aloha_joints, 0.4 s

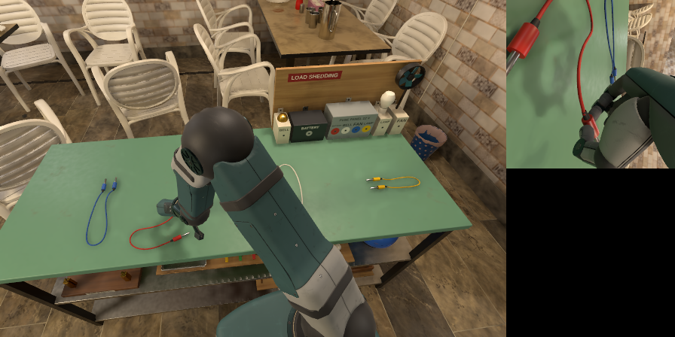R joints -32 40 122 -36 -60, 543 280 44, 66 -20 -72, 24 97 -4, 2, tips 18 34 106, 18 57 108, 7 44 63. Torso joints 600. Base. Head -15 49. Camera 16 153 769, 64 -17 -75, -26 -97 0
[-0.564, 0.704, 2.137, -0.626, -1.045, 0.02, 0.018, 0.034, 0.106, 0.018, 0.057, 0.108, 0.007, 0.044, 0.063, 0.600, 0.000, 0.000, 0.000, -0.263, 0.848]

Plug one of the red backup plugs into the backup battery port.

[-0.395, 0.614, 2.199, -0.515, -1.257, 0.00, 0.019, 0.042, 0.102, 0.020, 0.048, 0.102, 0.007, 0.045, 0.063, 0.600, 0.000, 0.000, 0.000, -0.263, 0.848]
